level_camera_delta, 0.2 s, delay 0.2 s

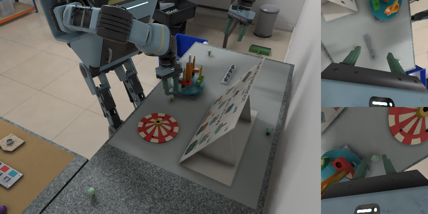R 53 682 881, 14 97 -20, -79 -1 -61, 44. L 340 518 1090, -21 97 -13, -54 0 84, 77. Base. Camera 1549, 0 66 75, 100 0 0

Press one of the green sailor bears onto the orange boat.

R500513501501499500500 L500500500 B500500500
